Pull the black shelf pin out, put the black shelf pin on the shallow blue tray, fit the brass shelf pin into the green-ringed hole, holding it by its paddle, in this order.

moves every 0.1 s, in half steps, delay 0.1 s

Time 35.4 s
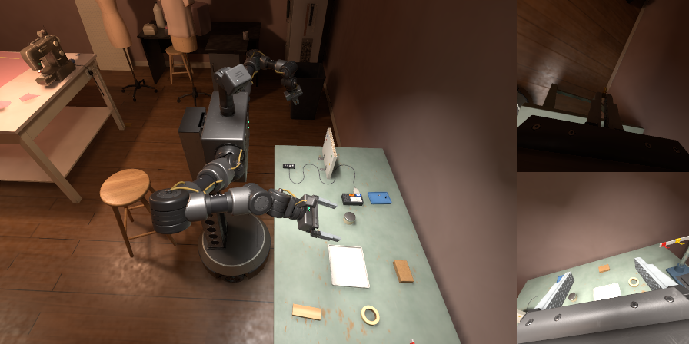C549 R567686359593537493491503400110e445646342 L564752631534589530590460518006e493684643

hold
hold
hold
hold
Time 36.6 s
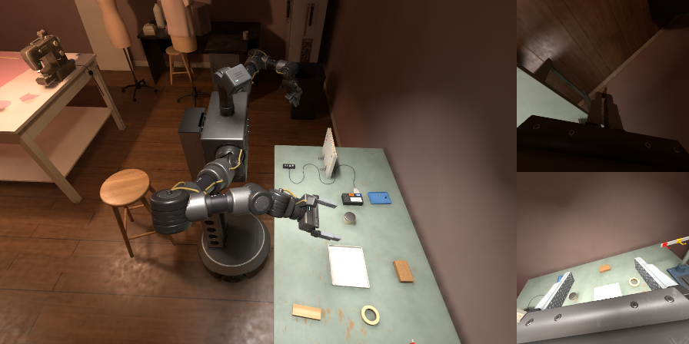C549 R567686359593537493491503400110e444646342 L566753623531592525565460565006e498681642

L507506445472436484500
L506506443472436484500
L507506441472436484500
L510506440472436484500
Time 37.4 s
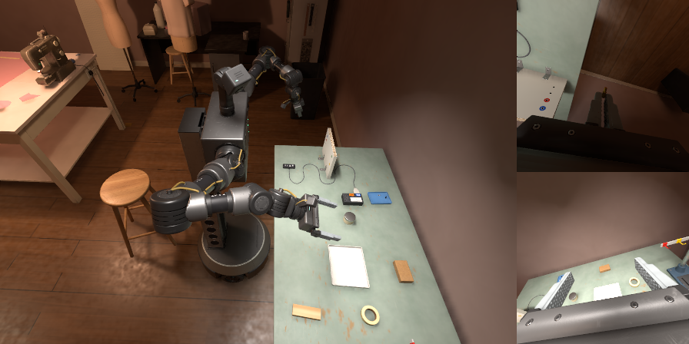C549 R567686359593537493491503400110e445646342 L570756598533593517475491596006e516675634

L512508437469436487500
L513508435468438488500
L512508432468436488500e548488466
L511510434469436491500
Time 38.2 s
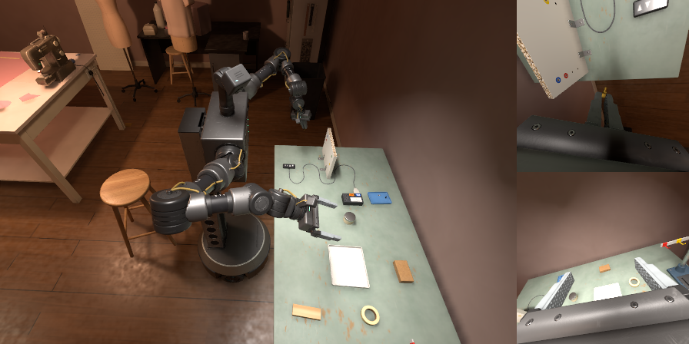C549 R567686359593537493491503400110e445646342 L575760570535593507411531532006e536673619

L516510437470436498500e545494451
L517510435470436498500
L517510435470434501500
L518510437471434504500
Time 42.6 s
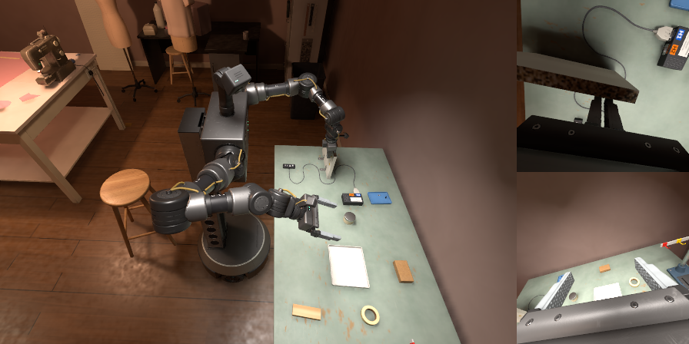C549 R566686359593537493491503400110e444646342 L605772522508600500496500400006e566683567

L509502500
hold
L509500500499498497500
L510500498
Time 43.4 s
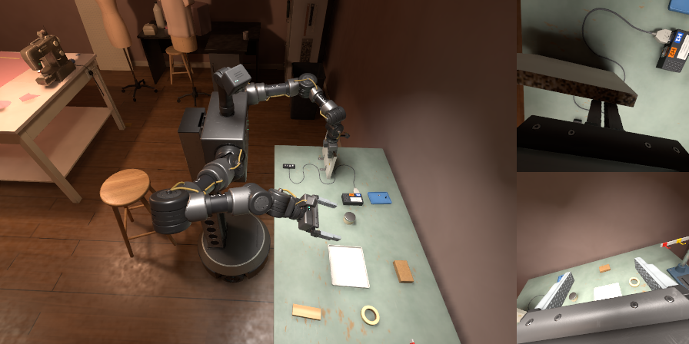C549 R566686359593537493491503400110e444646342 L607772521508600499496500400006e566684567

hold
L507500499
hold
L507502499
L509502500
hold
L509500500
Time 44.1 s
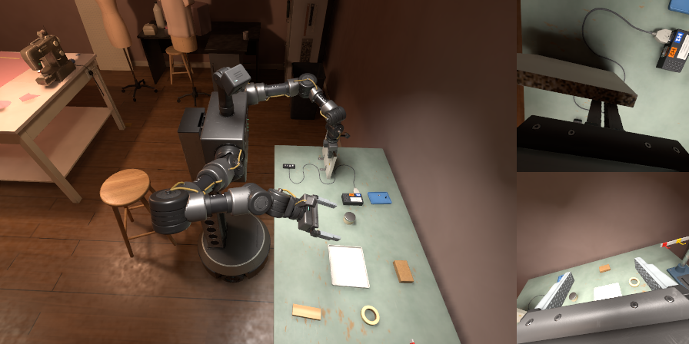C549 R566686359593537493491503400110e444646342 L607772521508600499496500400006e566684567

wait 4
L504500500
L500500500
L497500501
L496500500
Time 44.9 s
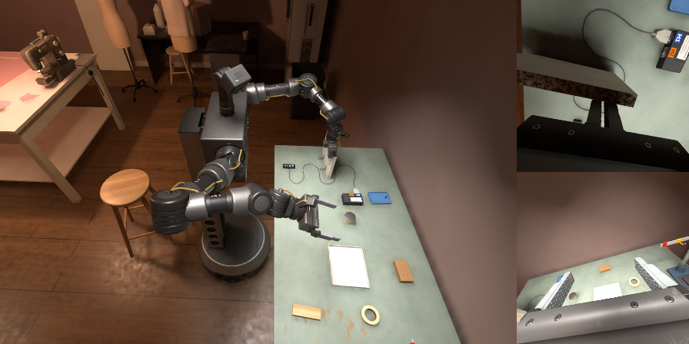C549 R567686359593537493491503400110e444646342 L607772521509600499496500400006e566684568

hold
hold
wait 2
L498500499501500503517
L500500500
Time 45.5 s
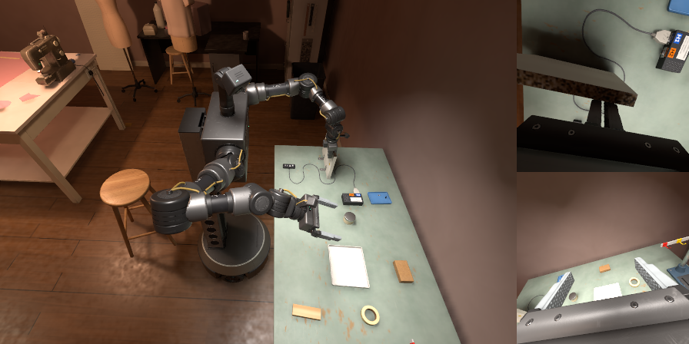C549 R567686359593537493491503400110e444646342 L606772521509600499496500400006e566684567

hold
hold
hold
hold
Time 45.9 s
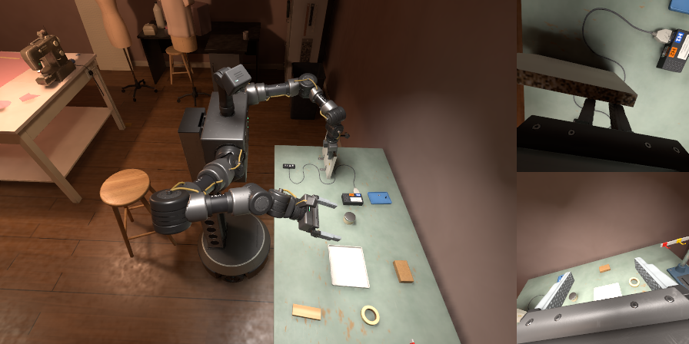C549 R567686359593537493491503400110e444646342 L606773521508600500496500400023e566684567

L497498501500500500512
L484496501499500497500
L470490501499500497514
L461482503499500493500
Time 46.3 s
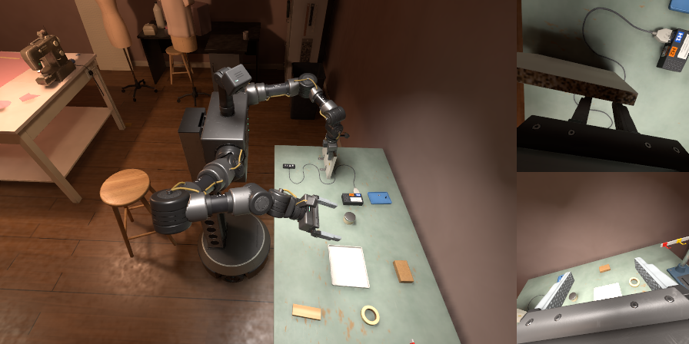C549 R567686359593537493491503400110e444646342 L604772521509600500496500400042e565683570

L457474501498500486509e489474535
L456466503498500477500e486472540
L457462501500500473508e490502538
L469470500500500478500e495552536
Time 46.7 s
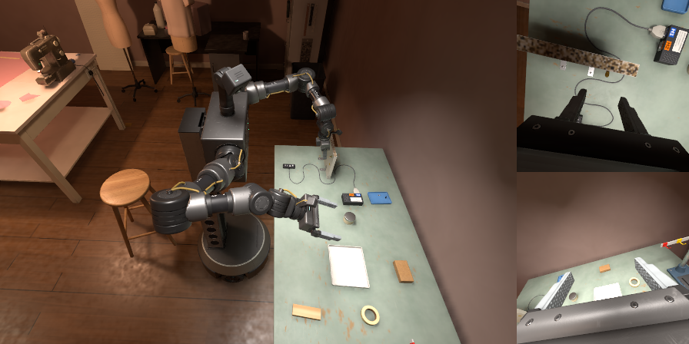C549 R567686359593537493491503400110e444646342 L595766522522598499496500400064e563680578

L488486501e500558518
hold
hold
hold
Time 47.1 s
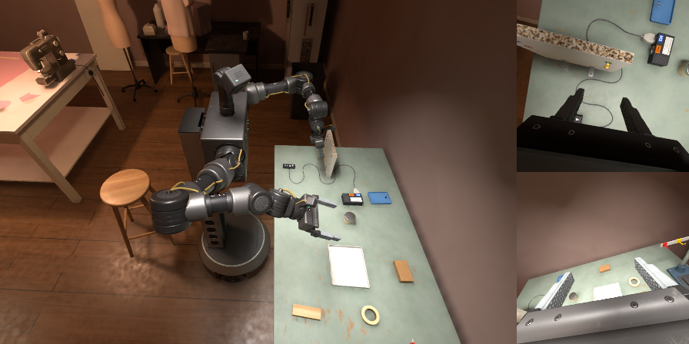C549 R567686359593537493491503400110e444646342 L593763522529596499496500400066e563687580

hold
L497500501
hold
hold
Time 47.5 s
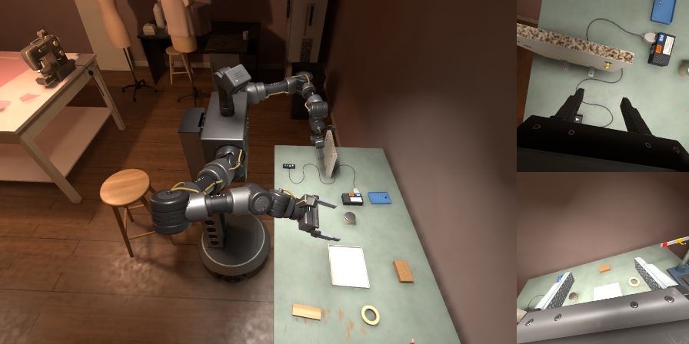C549 R567686359593537493491503400110e444646342 L592763522529596499496500400066e563687580

hold
hold
hold
hold
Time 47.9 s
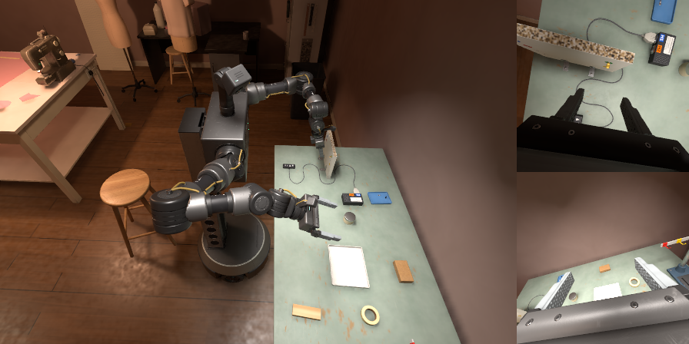C549 R567686359593537493491503400110e444646342 L593763522529596499496500400066e563687580

hold
hold
hold
hold
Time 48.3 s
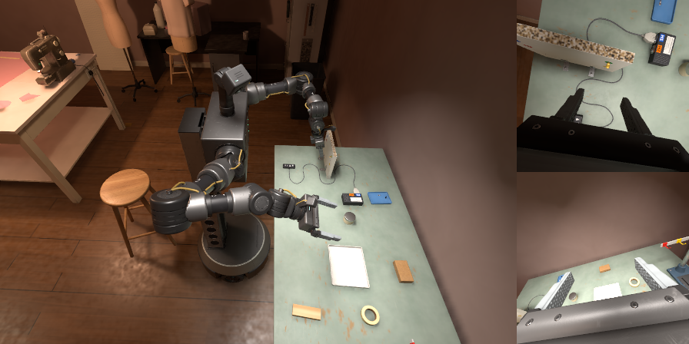C549 R567686359593537493491503400110e444646342 L593763522529596499496500400066e563687580

hold
hold
hold
hold
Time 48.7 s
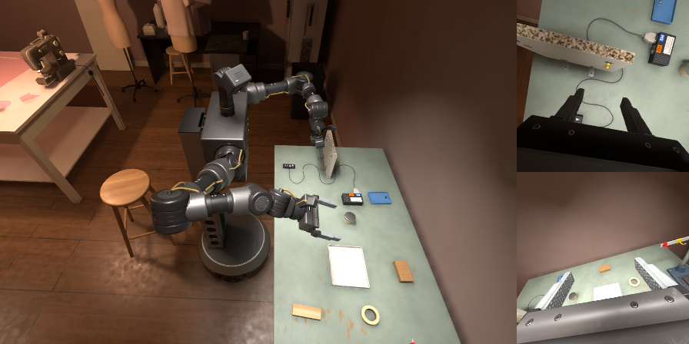C549 R567686359593537493491503400110e444646342 L593763522529596499496500400066e563687580

done
